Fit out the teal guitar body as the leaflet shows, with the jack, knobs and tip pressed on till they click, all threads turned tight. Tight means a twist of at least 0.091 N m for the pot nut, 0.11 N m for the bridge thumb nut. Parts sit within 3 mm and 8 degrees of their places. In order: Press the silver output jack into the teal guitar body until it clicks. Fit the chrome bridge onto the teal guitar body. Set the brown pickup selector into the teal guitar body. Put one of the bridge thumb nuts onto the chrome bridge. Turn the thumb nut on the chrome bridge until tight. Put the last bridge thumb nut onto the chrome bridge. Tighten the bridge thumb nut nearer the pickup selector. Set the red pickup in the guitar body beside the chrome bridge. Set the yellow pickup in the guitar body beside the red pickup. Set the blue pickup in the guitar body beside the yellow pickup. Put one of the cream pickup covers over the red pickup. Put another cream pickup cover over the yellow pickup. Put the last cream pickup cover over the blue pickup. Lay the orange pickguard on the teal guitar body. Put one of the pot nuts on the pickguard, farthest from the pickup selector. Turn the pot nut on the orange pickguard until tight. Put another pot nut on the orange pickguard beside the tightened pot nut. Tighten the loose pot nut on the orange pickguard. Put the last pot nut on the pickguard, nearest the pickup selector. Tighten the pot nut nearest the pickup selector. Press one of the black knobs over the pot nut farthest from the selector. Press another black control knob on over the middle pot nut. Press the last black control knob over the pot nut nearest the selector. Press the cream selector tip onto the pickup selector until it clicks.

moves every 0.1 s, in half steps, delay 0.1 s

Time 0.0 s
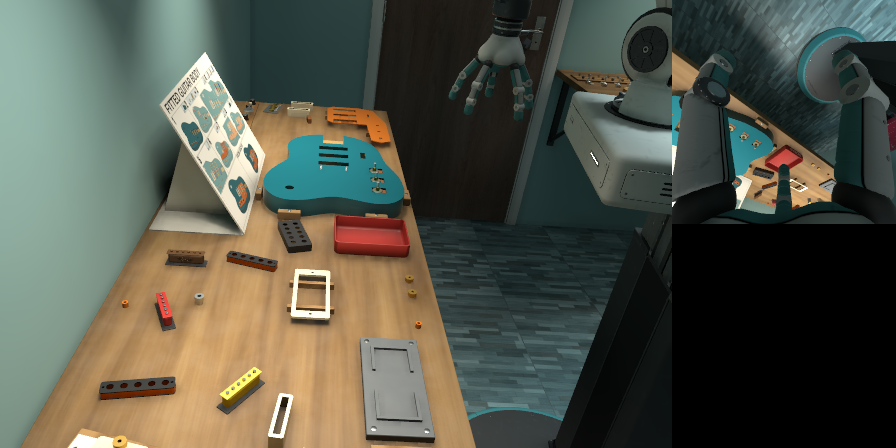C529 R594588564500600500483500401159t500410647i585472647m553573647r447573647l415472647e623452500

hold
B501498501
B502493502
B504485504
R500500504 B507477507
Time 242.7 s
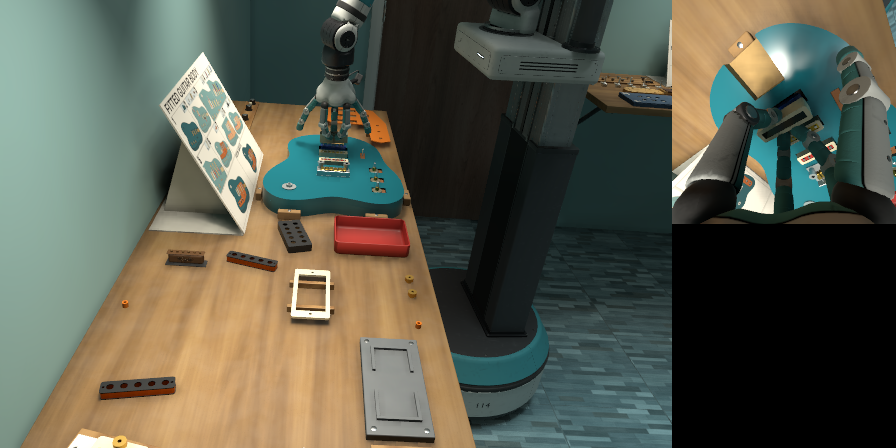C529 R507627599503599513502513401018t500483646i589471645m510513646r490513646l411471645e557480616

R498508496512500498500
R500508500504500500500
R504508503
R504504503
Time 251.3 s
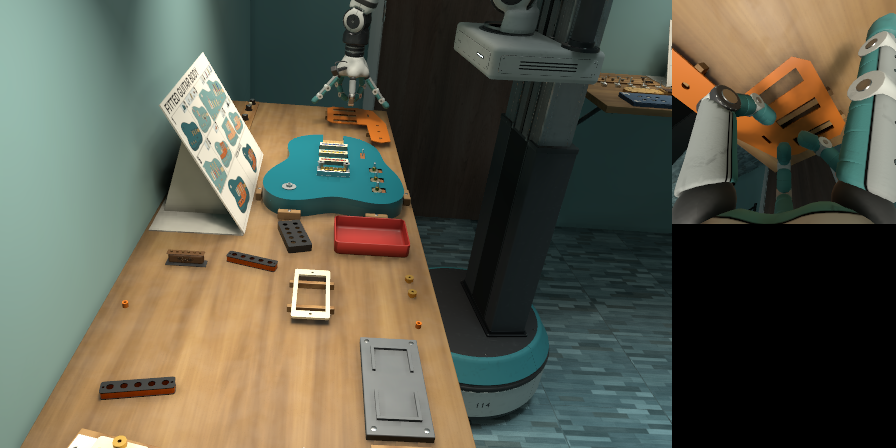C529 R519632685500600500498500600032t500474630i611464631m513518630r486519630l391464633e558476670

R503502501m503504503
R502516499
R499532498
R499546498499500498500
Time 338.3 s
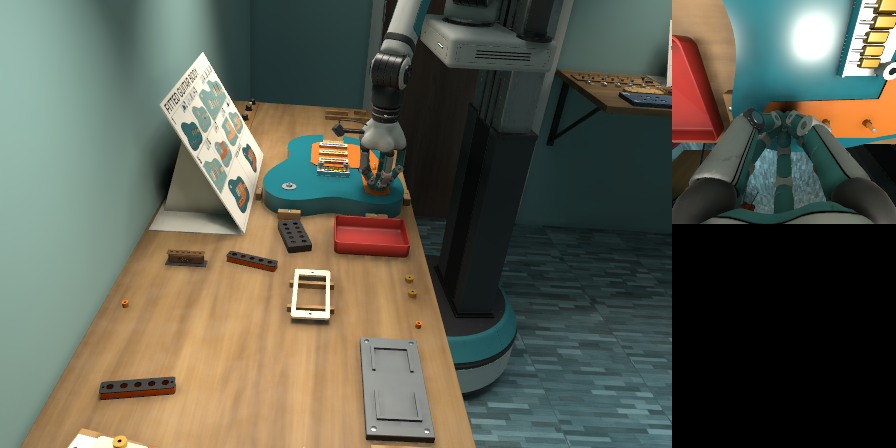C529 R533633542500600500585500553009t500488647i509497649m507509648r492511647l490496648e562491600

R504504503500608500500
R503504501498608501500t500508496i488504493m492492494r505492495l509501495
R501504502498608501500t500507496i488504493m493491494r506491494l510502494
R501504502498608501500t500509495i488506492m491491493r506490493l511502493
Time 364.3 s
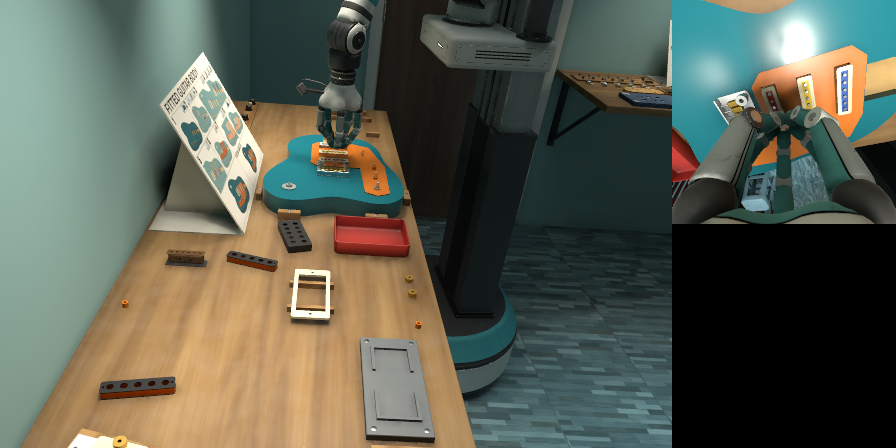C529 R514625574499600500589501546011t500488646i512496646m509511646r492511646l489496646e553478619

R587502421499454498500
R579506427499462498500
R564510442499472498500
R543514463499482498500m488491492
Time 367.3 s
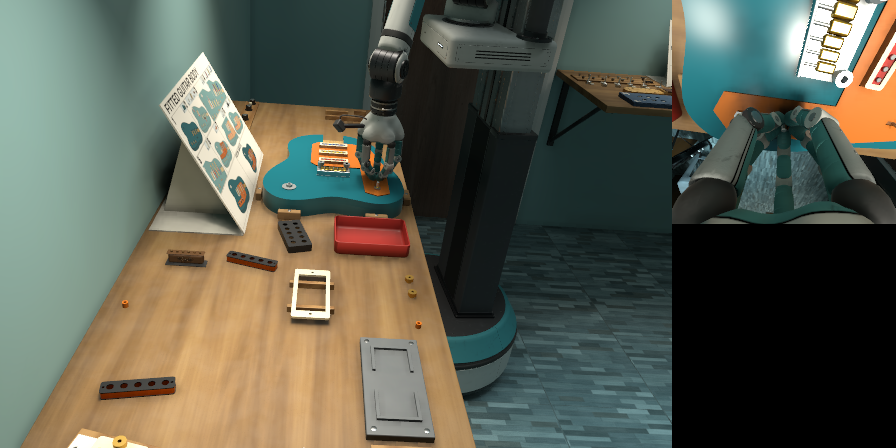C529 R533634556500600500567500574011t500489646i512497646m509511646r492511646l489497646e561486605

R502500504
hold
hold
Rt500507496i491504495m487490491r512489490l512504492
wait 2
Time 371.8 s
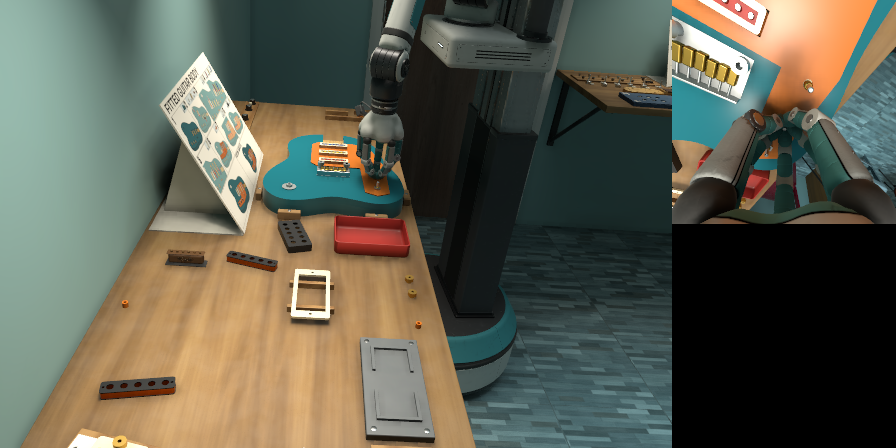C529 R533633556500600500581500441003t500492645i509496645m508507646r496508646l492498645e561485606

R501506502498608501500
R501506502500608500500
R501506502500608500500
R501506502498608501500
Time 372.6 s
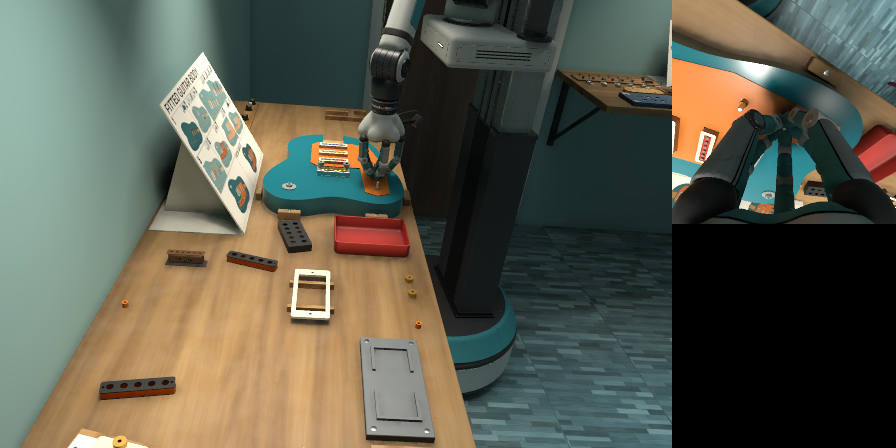C529 R533633556499600500442500418003t500492645i509496645m508507646r496508646l492499645e561485606

R501504502498608501500
R501504502498608501500
R500504500500608500500
R498504501500608500500
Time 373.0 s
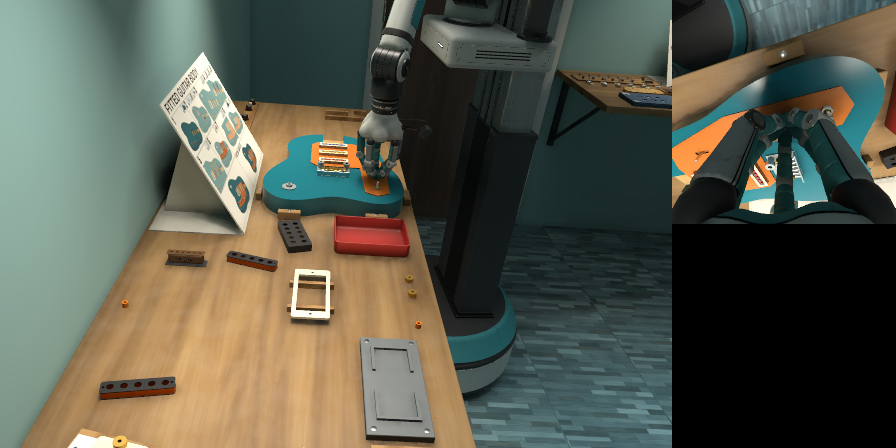C529 R533633556500600500401500483003t500492645i509496645m508507646r496508646l492499645e561485606

R498504501498606501500
R499504503498606501500
R498504501500608500500
R498504501500608500500
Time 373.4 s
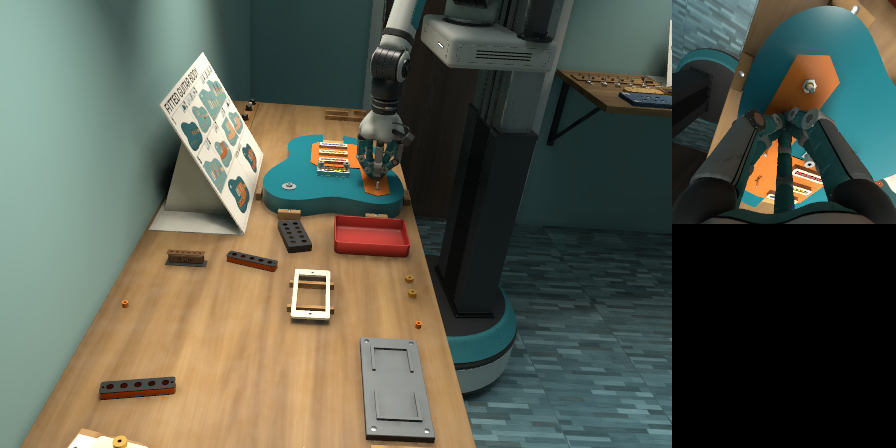C529 R533633556499600500413500549003t500492645i509496645m508507646r496508646l492499645e561485606

R499504503498608501500
R499504503498608501500
R499504503500608500500
R499504503499606498500
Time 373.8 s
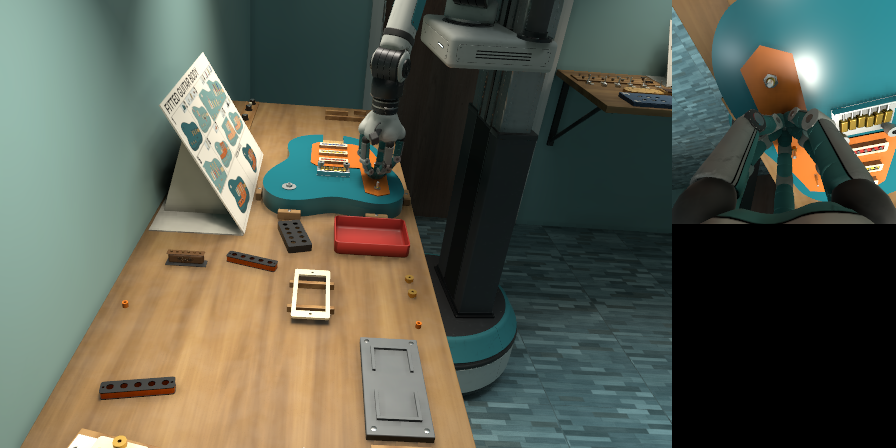C529 R533633556499600500482500598003t500492645i509496646m508507646r496508646l492499645e561485606

R499504503500580500500
R499504503500538500500
hold
hold
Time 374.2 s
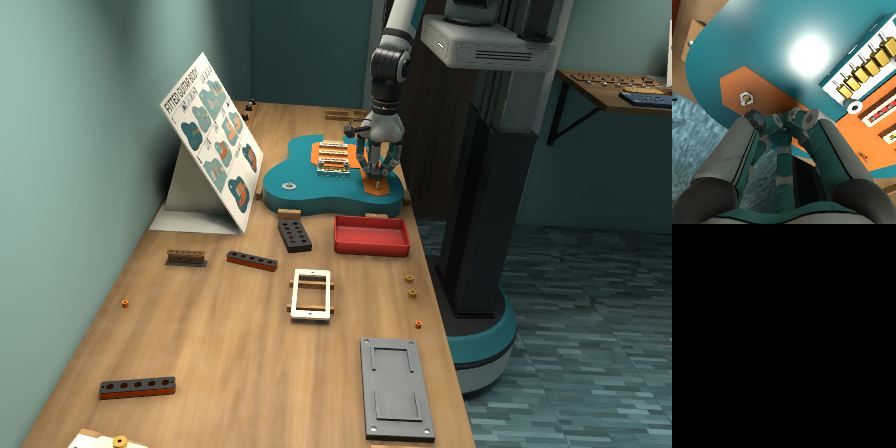C529 R533633556500600500527500596003t500492645i509496645m507507646r496508646l492499645e561485605

R499500503t500506497m492492494r505491494
R499494503500494500500t500502498i495503496m495496496r502495496l505500497
R499494503500458500500t500495500i502500499m500503499r497502499l497497500
R499496503498418501500t500491501i507499501m503507501r495506501l492496502
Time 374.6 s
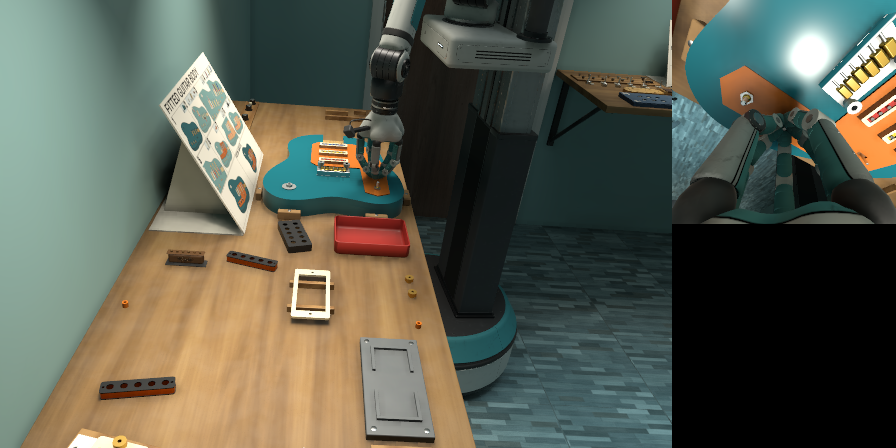C529 R533633556500600500522500597004t500491645i509496645m507507646r495508645l491499645e561485606

R499496503498398501500t500492502i508498502m504507502r495507502l492496502
R502498504500394500500t500495501
R503498501500394500500r498502500l498499500
R503498501500394500500i501500500
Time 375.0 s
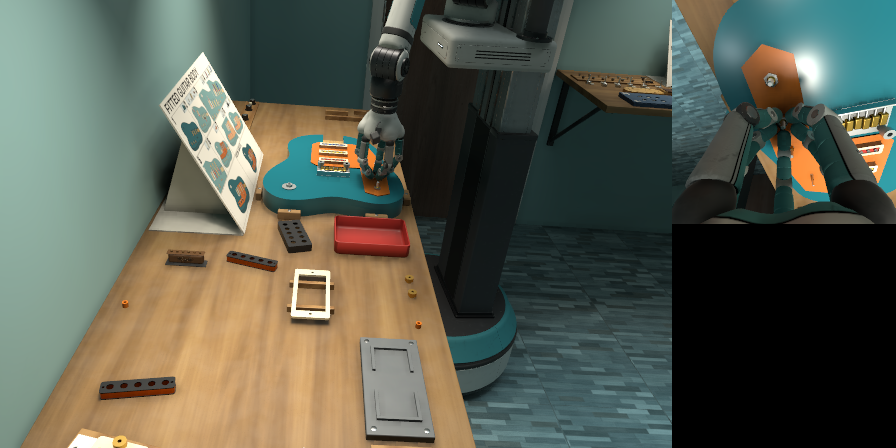C529 R533632556500600500451500587019t500483647i516495647m510514647r490514647l483495647e561485606

R501498502501394502500
R502498504501394502500
R502498504500394500500
R501498502502394499500
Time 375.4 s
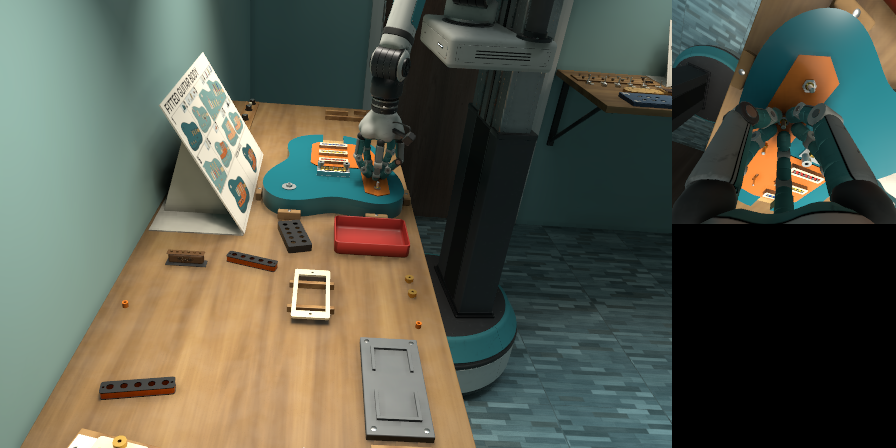C529 R533632556499600500402499518020t500482646i517495646m510514647r489514646l483495646e561485606

R501500502502394499500
R501500502500394500500
R502498504500396500500
R501498502500396500500
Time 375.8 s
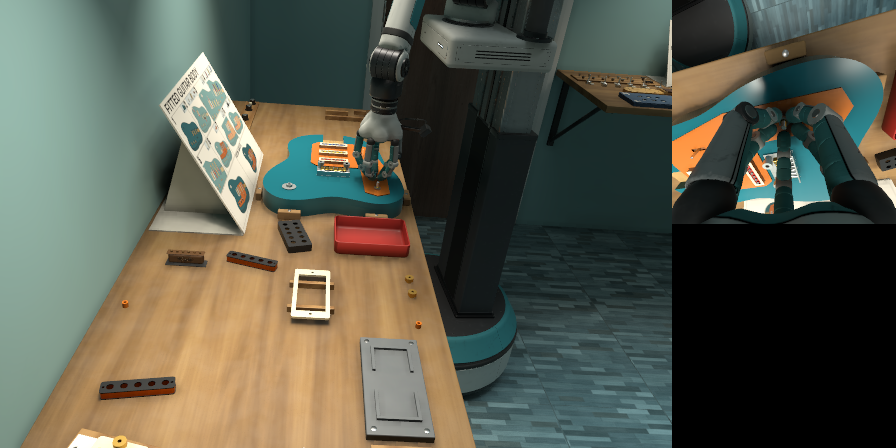C529 R533633556500600500412500452020t500482646i517495646m510514647r489514646l483495646e561485606

R501498502500394500500
R501498502500394500500
R502498504501394502500
R503498501501394502500
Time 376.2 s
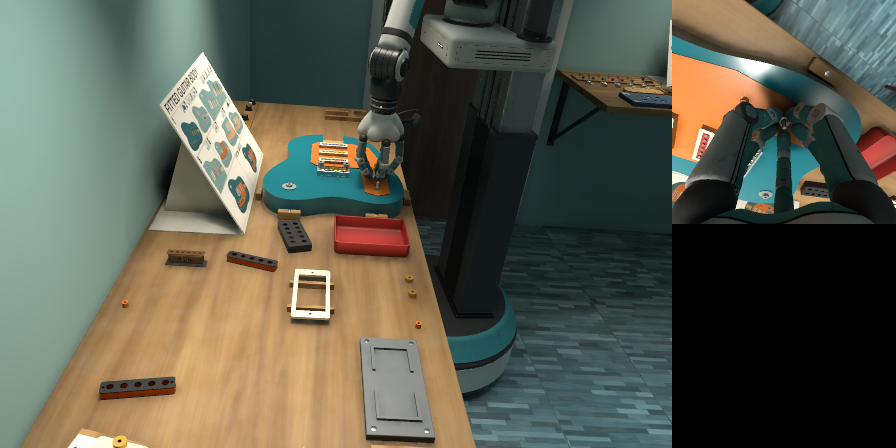C529 R533633556500600500481500402020t500482646i517495646m510514647r489514646l483495646e561485606

R503498501500394500500
R501498502500394500500
R502498504500394500500
R502498504500394500500
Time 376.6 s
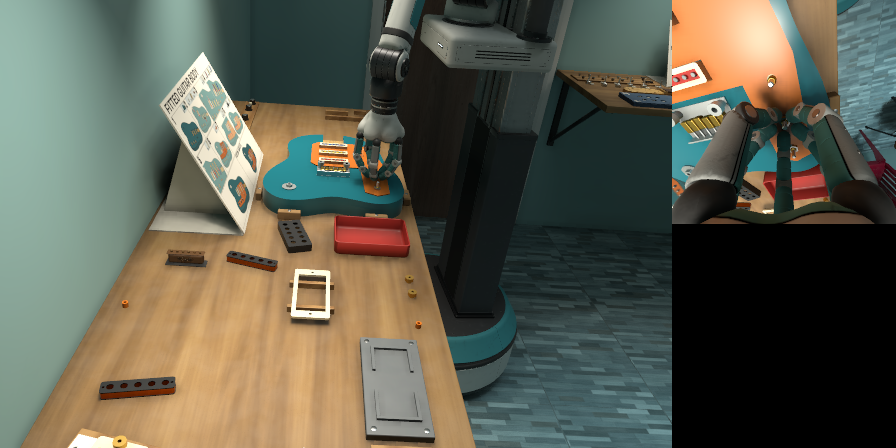C529 R533633556500600500547500412020t500482646i517495646m510514647r489514646l483495646e561485606

R501498502501394502500
R501498502501394502500
R503498501500394500500
R502498504500394500500
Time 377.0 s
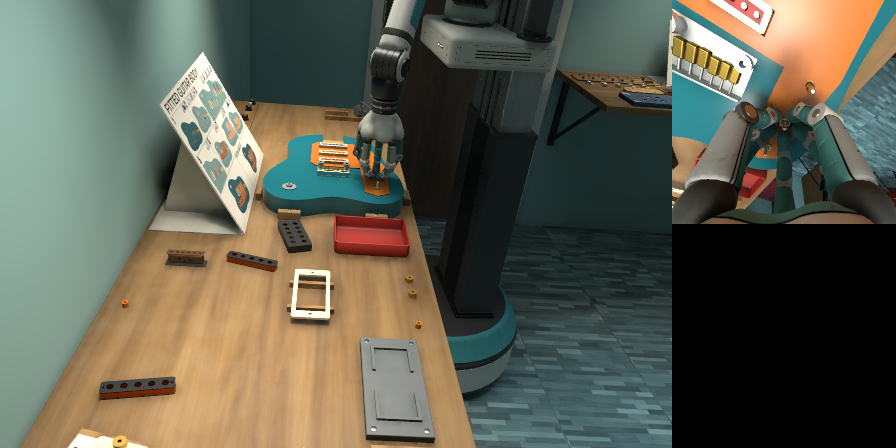C529 R533633556499600500595501470020t500482646i517495646m510514647r489514646l483495646e561485606

R502498504500394500500
R501498502500394500500
R501498502500394500500
R501498502500404500500
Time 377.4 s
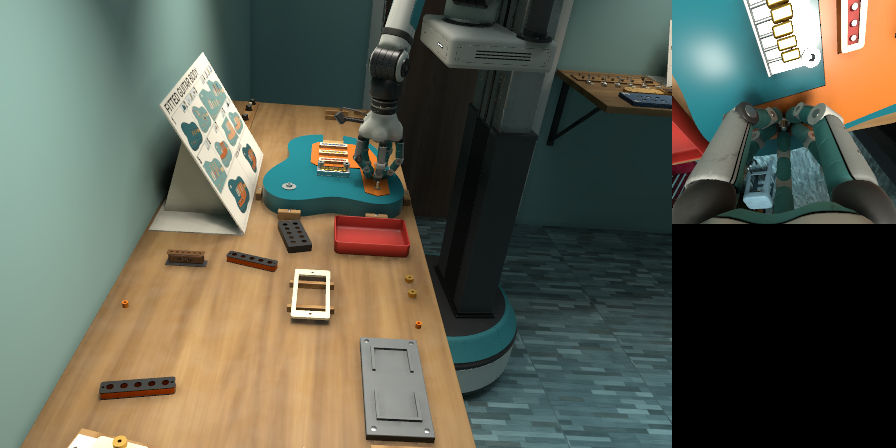C529 R533633556500600500589500546020t500482646i517495646m510514647r489514646l483495646e561485606

R501498502500442500500
hold
hold
Rm499499499r500501500
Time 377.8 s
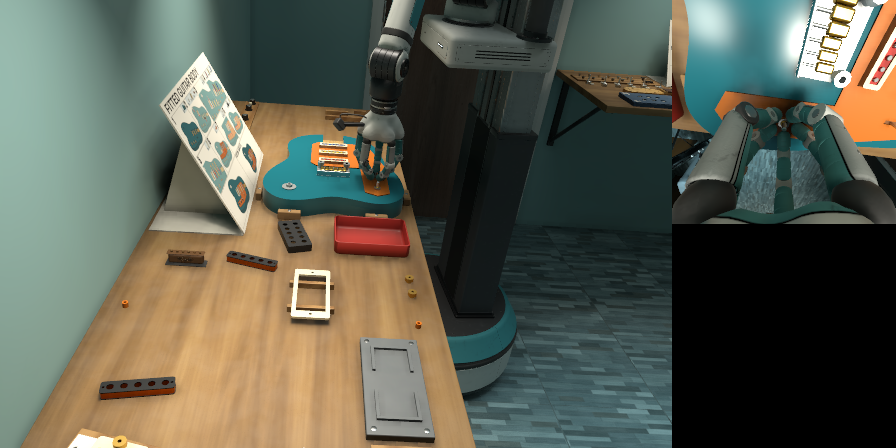C529 R533633556500600500567500574020t500482646i517495646m510514647r489515646l483495646e561485606

R502500504t500504500i497501500m497496499r502498500l503501500
Rt500505500i495501500m497496500r502497500l504501500
R502500504t500505500m497496500r502497500l504501500
R503500501t500505500i495502500m497496500r503496500l505502500
R503502501t500505500i495502500m497496500l501500500
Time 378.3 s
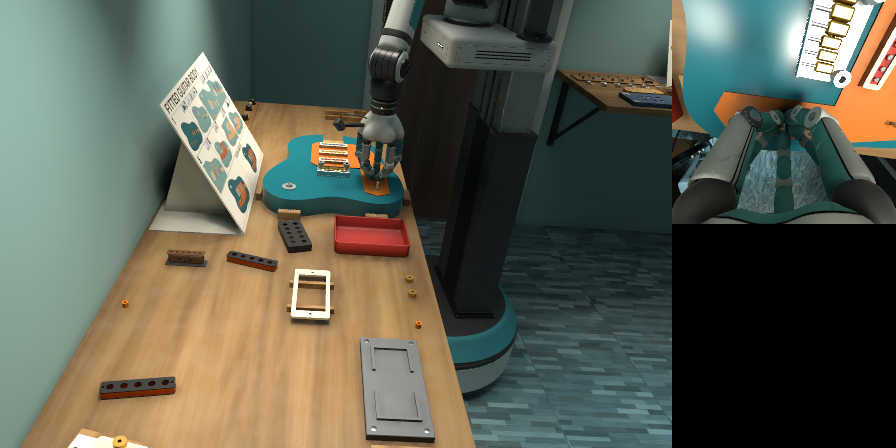C529 R533633556500600500567500574011t500487647i513496647m507510647r491512646l487495647e561485606

R502502504500506500500t500500499i495502500m500499500r503496500
R502502504500542500500t500502499i496501498m498496498r501498499l504501498
R502504504500582500500t500506497i493502495m495493495r504494496l509503496
R501504502498602501500t500507497i492503494m494492494r504493495l510503495
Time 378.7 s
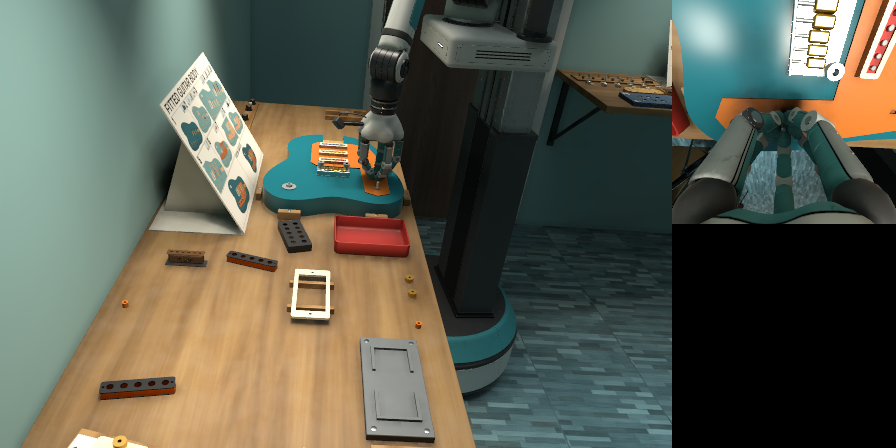C529 R533633556500600500586500551008t500489647i511496647m507509647r493510647l488496647e561485606

R501502502498606501500
R501504502500608500500
R501504502500608500500t500505497i492503496m495493496r503495497l507502496
R501504502500608500500t500505497i493502496m495492495r504494496l508502496
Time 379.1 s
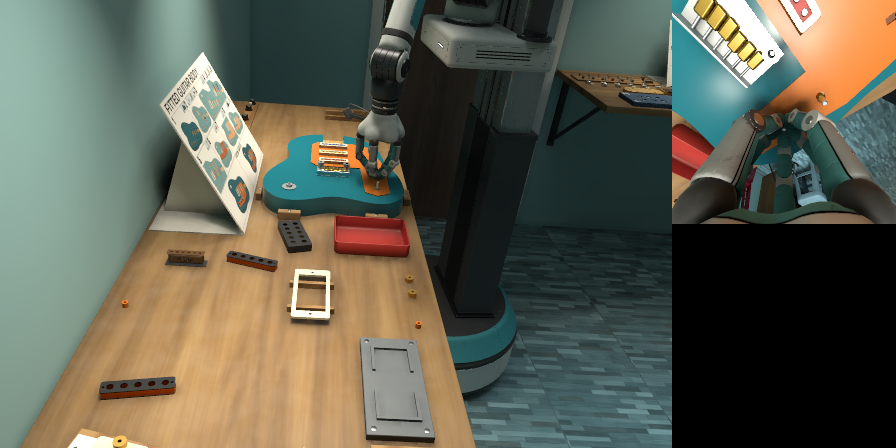C529 R533633556499600500597501476004t500491646i508497645m505508646r494509645l491497645e561485606

R501504502500608500500t500506496i491503495m494491494r505493495l509503495
R501504502500608500500t500507496i490503494m493490493r505492494l510503494
R501504502498608501500
R501504502498606501500
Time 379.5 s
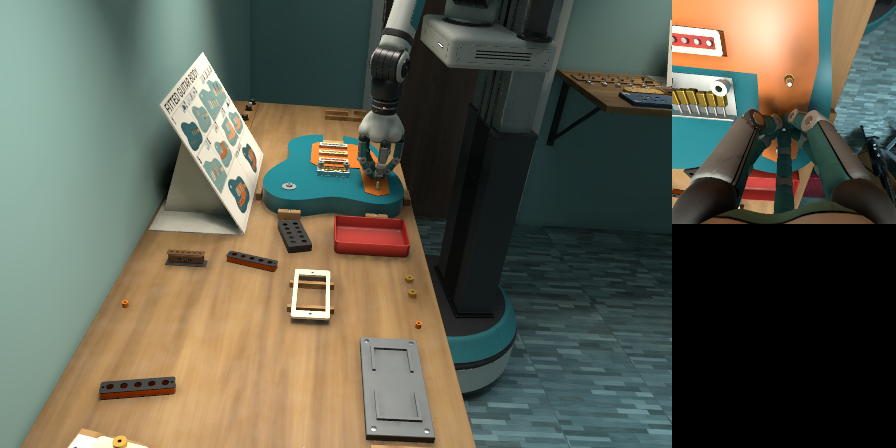C529 R533633556499600500552500414003t500492645i508497645m505508646r494509645l491497646e561485606

R499504503500606500500
R499504503500608500500
R499504503498608501500
R499504503498608501500
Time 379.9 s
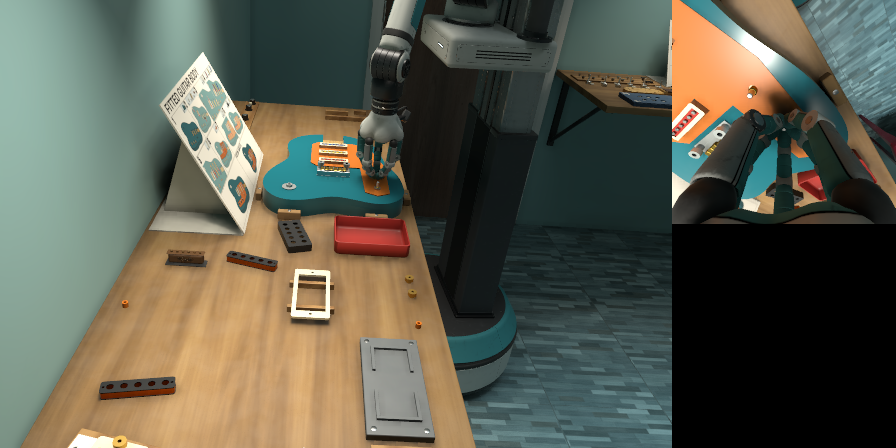C529 R533633556499600500487500401003t500492645i508497645m505508646r494509645l491497646e561485605

R499504503500608500500
R499504503500608500500
R499504503498606501500
R499504503498606501500
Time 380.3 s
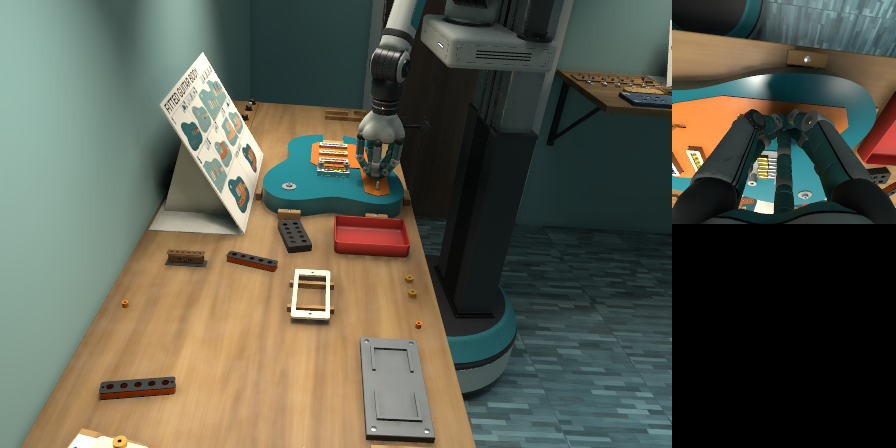C529 R533633556499600500421500439003t500492645i508497645m505508646r494508645l491497646e561485605

R499504503500608500500
R499504503499608498500
R499504503500608500500
R499504503500608500500
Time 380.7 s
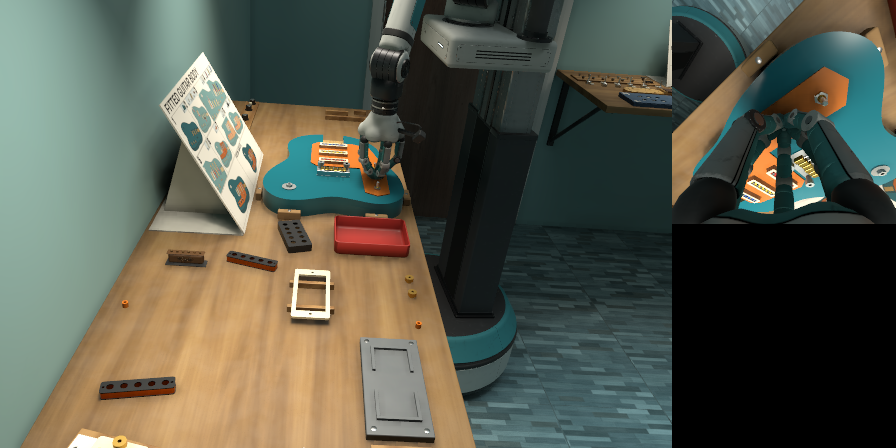C529 R533633556500600500401500512003t500491645i508497645m505507646r494508645l491497646e561485606

R499504503498608501500
R499504503498608501500
R499504503500606500500
R499504503500606500500
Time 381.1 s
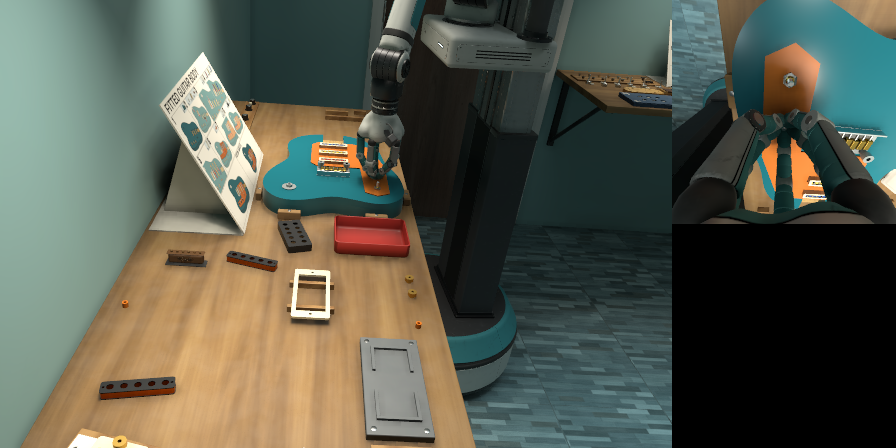C529 R533633556499600500438500579003t500491645i508497645m505507646r494508645l491497646e561485606

R499504503500608500500
R500504504498608501500
R500504504498598501500
R501504502500560500500
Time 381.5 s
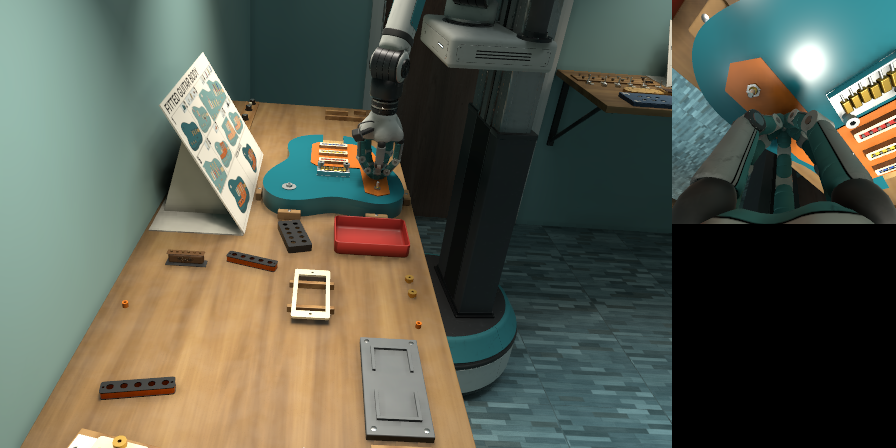C529 R533633556499600500510500599003t500491645i508497645m505507646r494508645l491497646e561485606

R501504502500522500500
hold
hold
R500498504i491503494
R500494504500494500500t500502498i495502496m496495496r503496497l506502496
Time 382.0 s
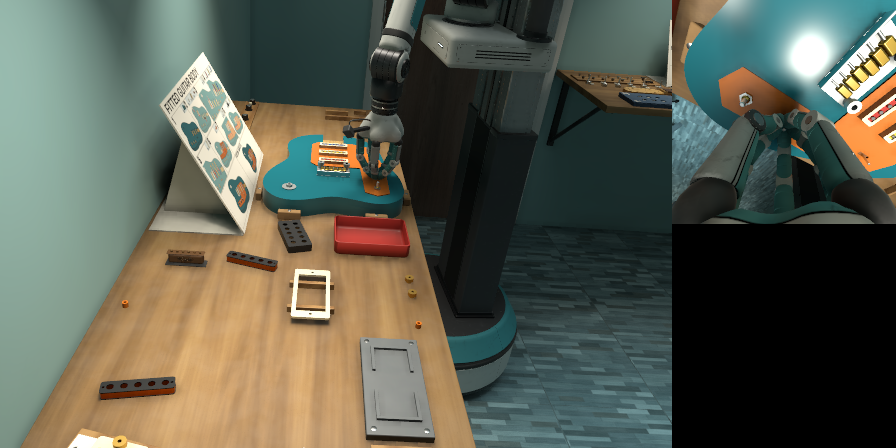C529 R533633556500600500527500596003t500492645i508497645m505508646r494509645l491497646e561485606

R501494502500458500500t500495500i503499500m502502499r498502500l498499499
R501494502500418500500t500492501i508498501m505506501r496505502l493498501
R501494502500398500500t500492501i509497501m506507501r495506502l492498501
R502498504500394500500t500495501
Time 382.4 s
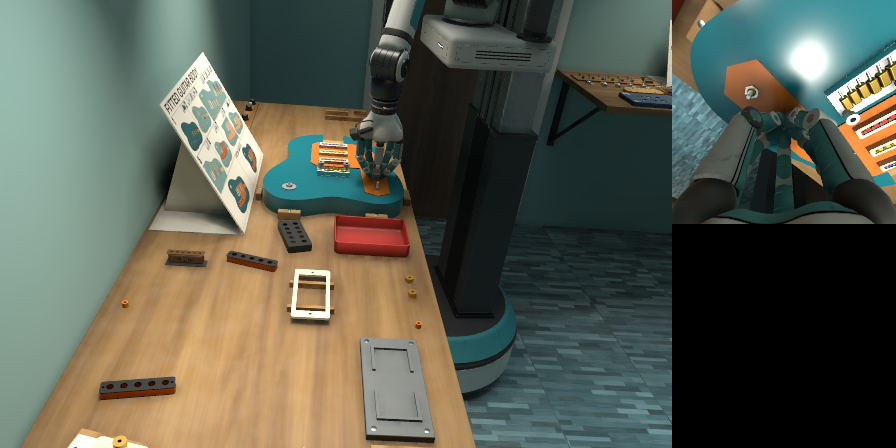C529 R533633556500600500497500600009t500487646i511496645m507509645r493510645l489496645e561485606

R502500504500394500500i503499501m502503501r499502501l497499501
R501500502500394500500
R501498502500394500500
R501498502500394500500m499500500
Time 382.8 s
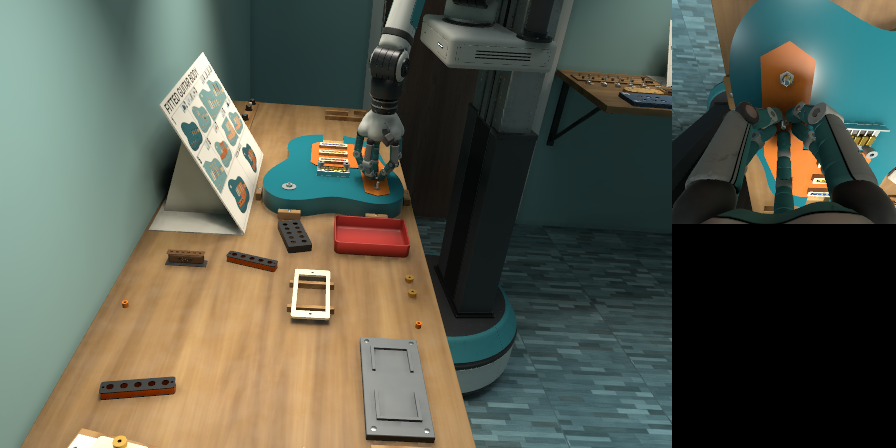C529 R533633556500600500428500569020t500482646i517494646m511515647r490514647l483494647e561485606

R501498502500394500500l501500500
R501498502500394500500
R502498504500394500500
R502498504500394500500
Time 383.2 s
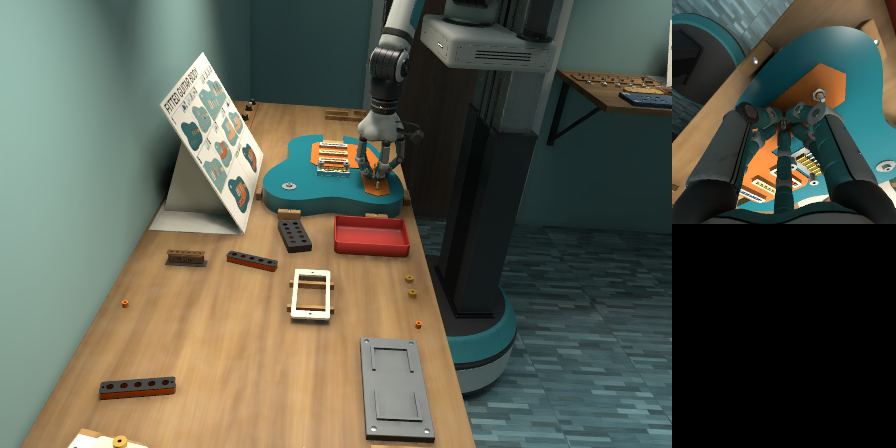C529 R533633556500600500400500499020t500482647i517494647m510515647r490514647l483494647e561485606

R501498502500394500500
R501498502500394500500
R503498501501394502500
R503498501501394502500
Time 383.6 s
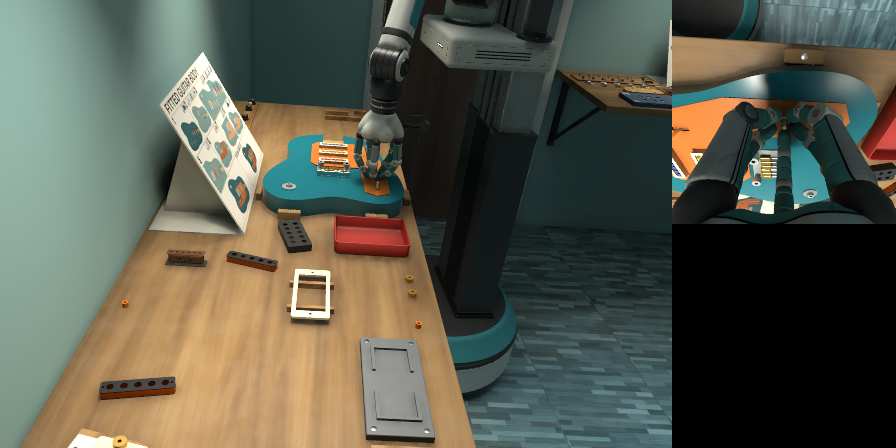C529 R533633556500600500437500422020t500482647i517494647m510515647r490514647l483494647e561485606

R501498502500394500500
R501498502500394500500
R502498504500394500500
R502498504500394500500
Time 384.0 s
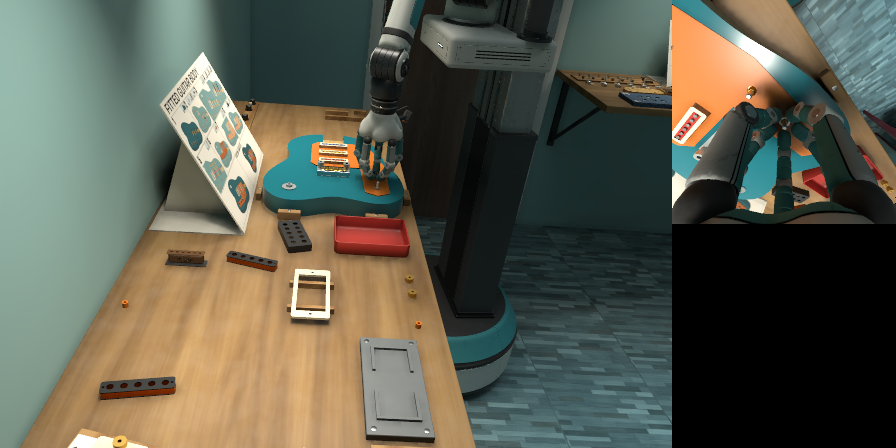C529 R533633556500600500500500400020t500482647i517494647m510515647r490514647l483494647e561485606

R501498502501396502500
R501498502501396502500
R503498501500394500500
R501498502500394500500
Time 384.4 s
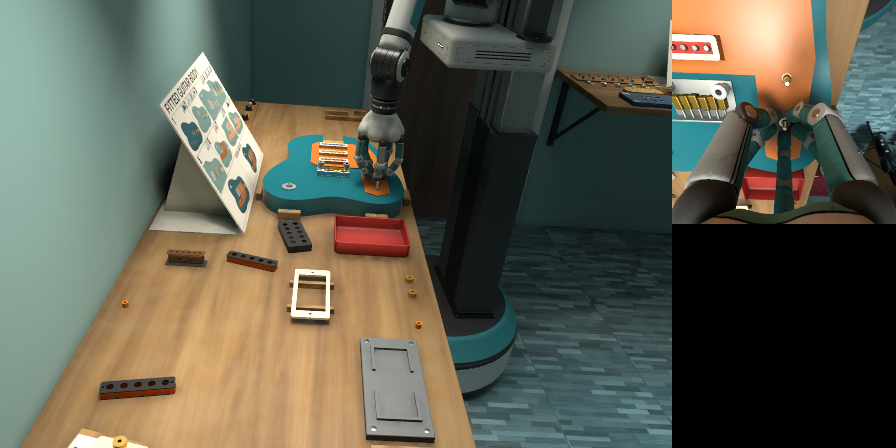C529 R533633556499600500570500429020t500482647i517494647m510515647r490514647l483494647e561485606

R501498502500394500500
R502498504500394500500
R502498504501394502500
R501498502501394502500
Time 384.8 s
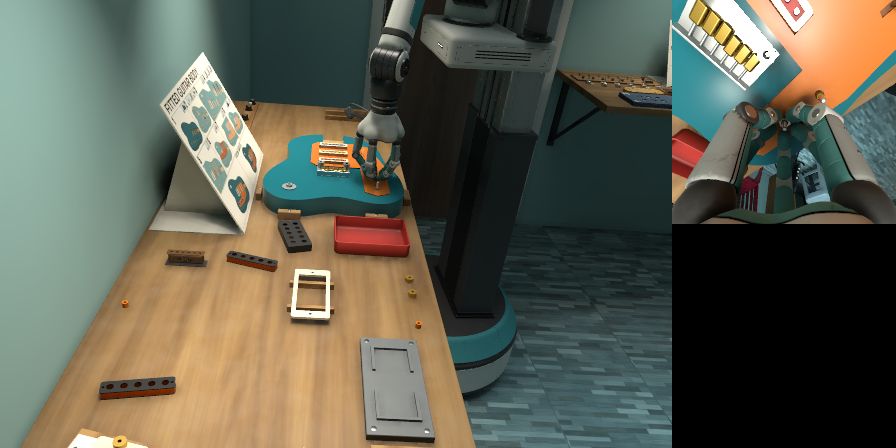C529 R533633556500600500600500499020t500482647i517494647m510515647r490514647l483494647e561485606

R503498501500394500500
R501498502500404500500
R502498504500442500500
R502498504500480500500
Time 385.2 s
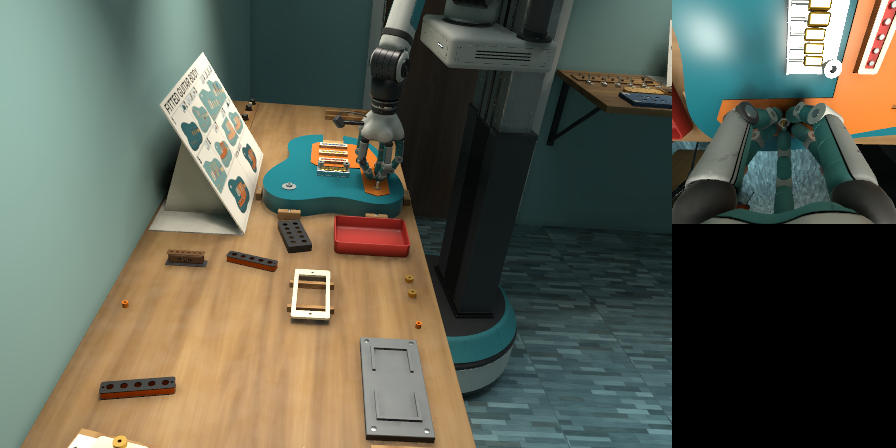C529 R533633556499600500570500572020t500482647i517494647m510515647r490514647l483494647e561485606

hold
R501498502
Rt500502500i498501500m499498500r502497500l502501500
Rt500505500i495502500m497495500r503495500l505502500
R503500501r504495499l505502500
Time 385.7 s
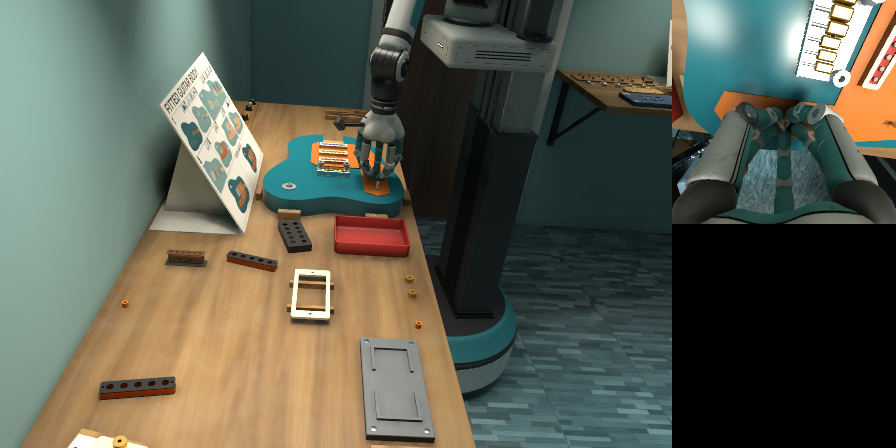C529 R533633556500600500567500574019t500483647i517494647m510514647r490514647l484494647e561485606

R503502501t500505500i495502500m497495500r504494499l506502500
Rt500505500i495502500m497495500r504495500l506502500
R502502504t500505500i497501500m499499499r500499499l501501499
R500504504500508500500t500502498i496501497m497496496r503496496l505502496
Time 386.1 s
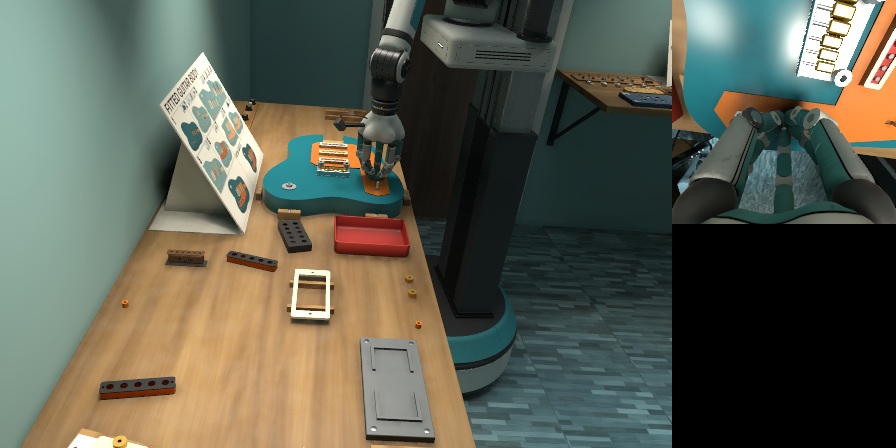C529 R533633556500600500567500574008t500488647i512496648m507510648r493509648l489496648e561485606

R499504503500546500500t500505496i491503494m494492494r506492494l510503494
R502504504500586500500
R502502504500604500500l509502495
R502504504500606500500m496494496r504493496l508502496
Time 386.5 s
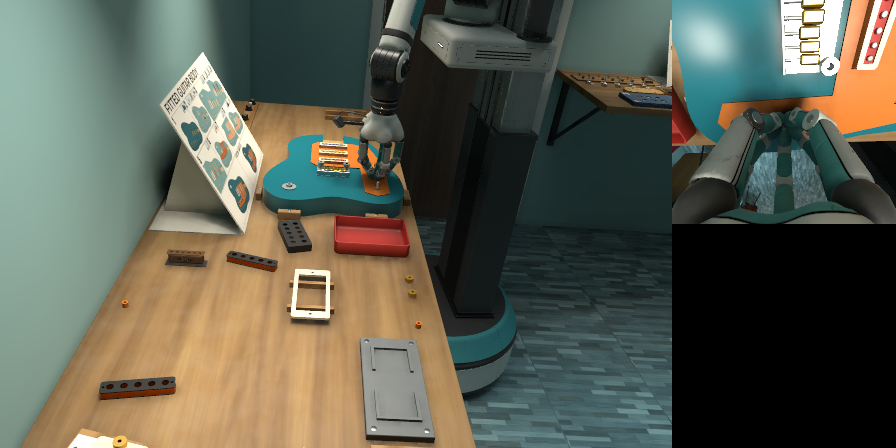C529 R533633556500600500587500549003t500491645i509497645m505508646r495508646l491498646e561485606

R500504504500608500500t500504497i492503495m495493495r505492494l509502494
R500504504500608500500t500505497i491503494m494492494r505491494l510503494
R500504504500608500500t500506497i490503494m493491494r506490493l511503493
R500504504500608500500
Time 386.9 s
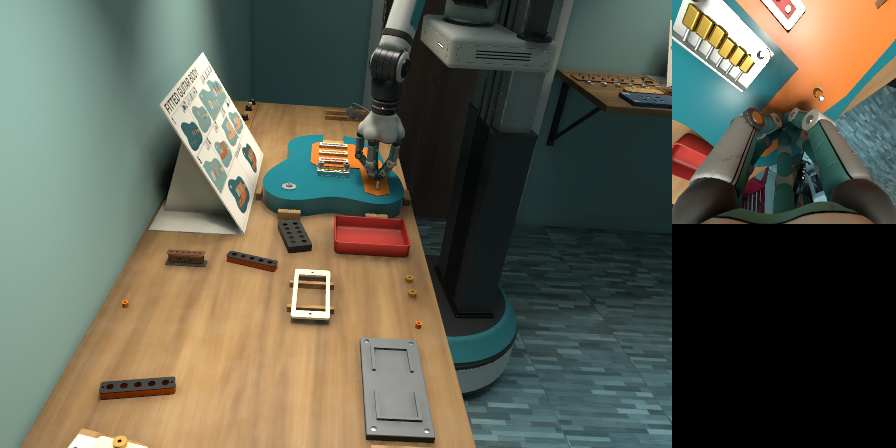C529 R533633556500600500597500474002t500491645i509497646m506507646r496508646l491498646e561485606

R502504504500608500500i490504494
R502504504500608500500
R502504504500606500500m493492493
R502504504500606500500
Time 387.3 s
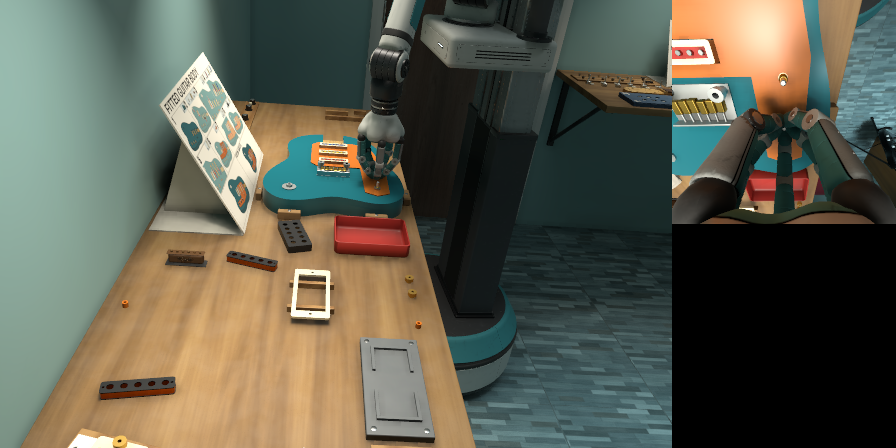C529 R533633556500600500550500414002t500491645i509496646m506506646r496508646l491498646e561485606

R502504504500608500500
R502504504500608500500
R502504504500608500500
R502504504500608500500
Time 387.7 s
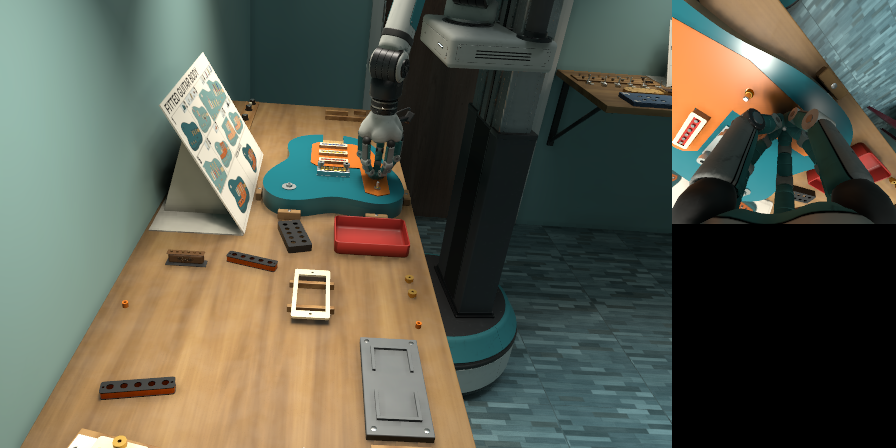C529 R533633556500600500475500403002t500491645i509496646m506506645r496507646l491498646e561485606

R502504504500608500500
R502504504498608501500
R501504502498608501500
R501504502500606500500
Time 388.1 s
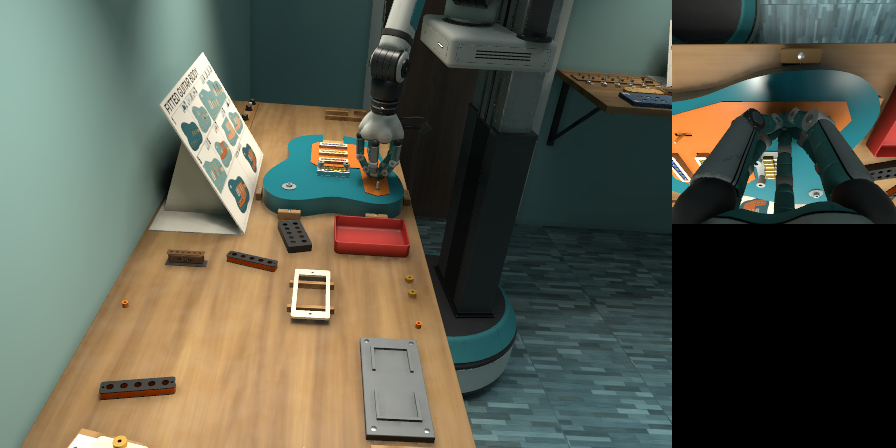C529 R533633556499600500410499457002t500491645i509496646m507506645r496508646l491498646e561485606

R501504502499606498500
R501504502498608501500
R501504502498608501500
R501504502500608500500
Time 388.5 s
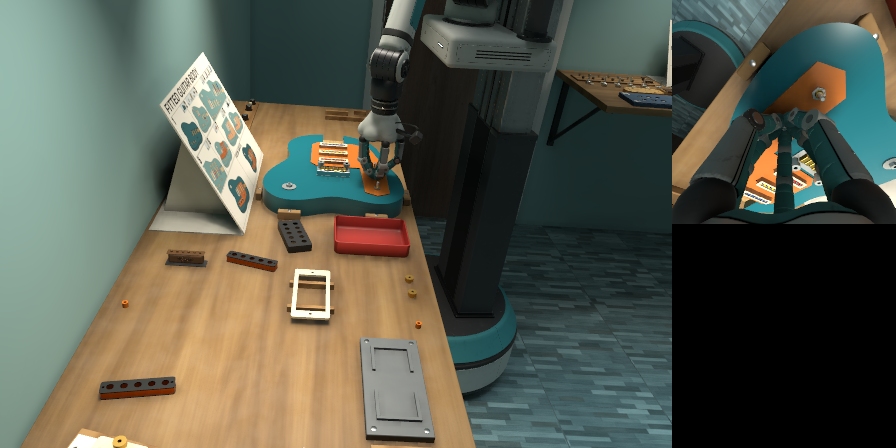C529 R533633556499600500403499524002t500491645i509496646m507506645r496507646l491498646e561485605

R501504502499608498500
R501504502498608501500
R499502503498608501500
R499502503498608501500
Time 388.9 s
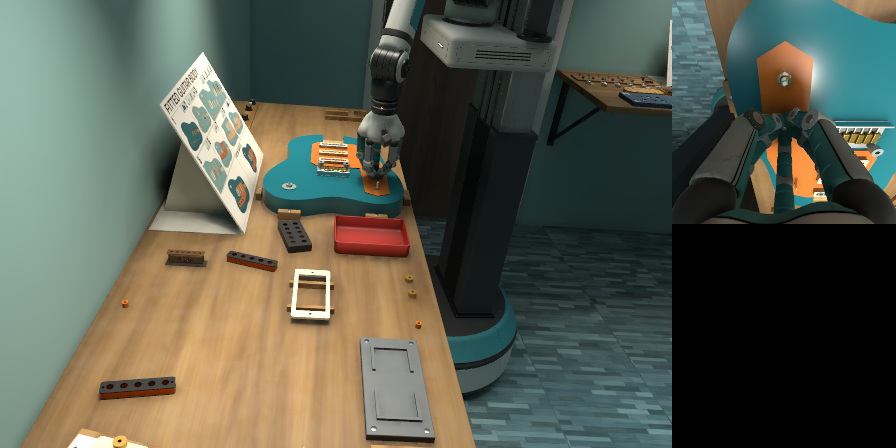C529 R533633556499600500456500590002t500491645i509496646m507506645r496508646l491498646e561485605

R499502503500608500500
R499502503500594500500
R499502503498556501500
hold
